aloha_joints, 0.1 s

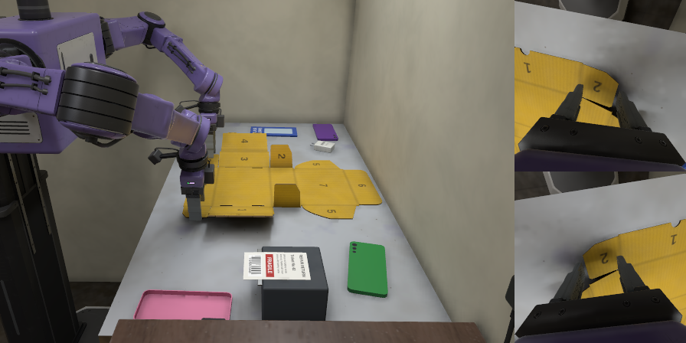R joints 97 37 59 120 -79 -63 97, 382 -69 32, -1 19 -98, -2 98 19, 59. L joints 98 78 57 126 -77 -71 68, 376 263 33, 1 -19 -98, -2 98 -19, 60. Torso joints 753. Base. Camera 531 -953 548, -1 90 -43, 100 1 1
[1.709, 1.361, 0.996, 2.208, -1.343, -1.239, 1.193, 0.64, 1.701, 0.652, 1.034, 2.088, -1.377, -1.092, 1.697, 0.63, 0.753, 0.000, 0.000, 0.000]

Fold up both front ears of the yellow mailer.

[1.647, 1.373, 1.009, 2.171, -1.344, -1.145, 1.093, 0.63, 1.647, 0.689, 1.034, 2.080, -1.437, -1.014, 1.640, 0.63, 0.753, 0.000, 0.000, 0.000]
